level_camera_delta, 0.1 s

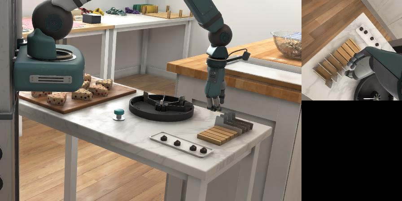R 268 438 1426, 34 80 50, -45 60 -66, 15, tips 15 32 125, 24 61 125, 6 61 125. Base. Camera 534, 2 30 95, 100 -8 0

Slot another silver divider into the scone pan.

R501508498500505500499t500500500i500499500m500500500
